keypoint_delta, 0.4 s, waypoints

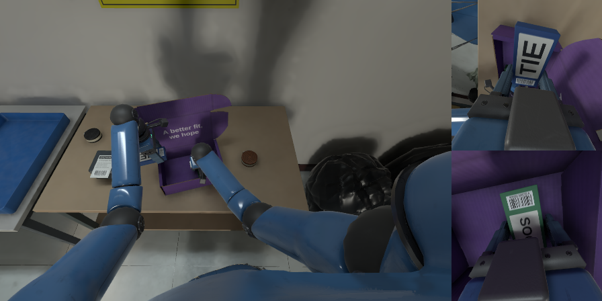R -109 829 505, -9 94 33, 96 0 27, 77. L -264 670 463, 20 98 6, -26 0 96, 54. Base. Camera 848, 0 81 58, 100 0 0

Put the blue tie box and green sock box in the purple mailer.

R503420500496499497504498505 L500500500501499496499499505 B500500500
